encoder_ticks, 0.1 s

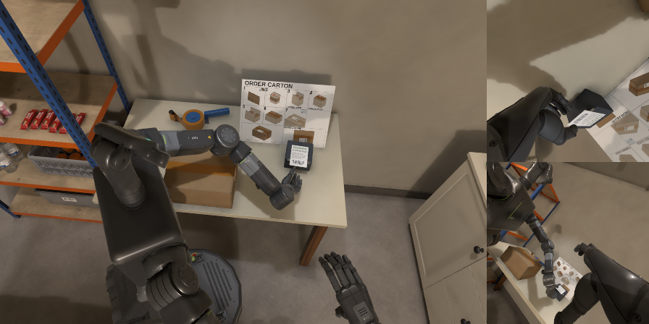R joints 37 68 -18 78 -29 97 105, 378 -362 1172, 0 71 -71, 0 71 71, 96, tips 15 -36 106, 21 130 107, 4 130 108, -13 131 104, -31 125 83. L joints 69 5 -108 64 -152 85 120, 587 133 888, 76 65 0, 0 0 100, 28, tips 15 -26 124, 21 -68 125, 4 -69 125, -13 -68 122, -28 -71 110. Torso joints 373. Base. Camera 85 -471 2047, 23 52 -82, 91 -40 0
2466,2826,1847,2933,1722,3155,3240,96,15,-36,106,21,130,107,4,130,108,-13,131,104,-31,125,83,2835,2104,817,2773,316,3021,3415,28,15,-26,124,21,-68,125,4,-69,125,-13,-68,122,-28,-71,110,373,0,0,2048

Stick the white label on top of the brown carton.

2466,2826,1847,2933,1722,3155,3240,96,16,-36,106,22,130,107,4,130,107,-13,131,104,-31,125,83,2827,2105,815,2737,311,2985,3405,23,15,-31,123,21,-66,125,4,-68,125,-13,-68,122,-28,-70,109,373,0,0,2048
